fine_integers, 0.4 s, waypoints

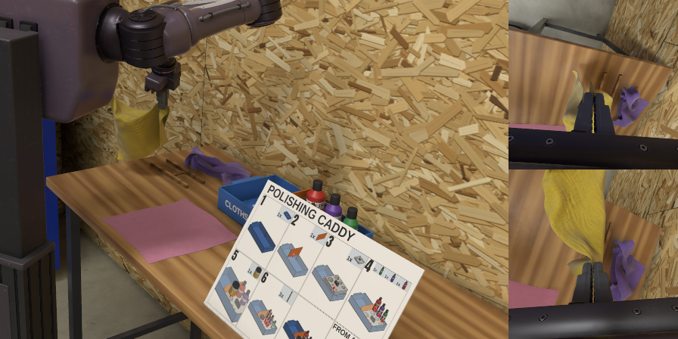R 474 -61 249, 35 17 -92, 94 -11 33, 2. L 507 138 245, 18 -24 -95, 92 -31 25, 2. Base. Camera -1156 -914 846, 87 30 -39, 36 -93 8
47417,-6120,24903,21825,20176,5746,221,50687,13791,24542,23261,16250,147,242,0,0,0

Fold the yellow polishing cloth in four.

47715,-6742,23612,21858,20195,5679,0,51059,13175,23282,23185,16437,-1,71,-7,-23,-5
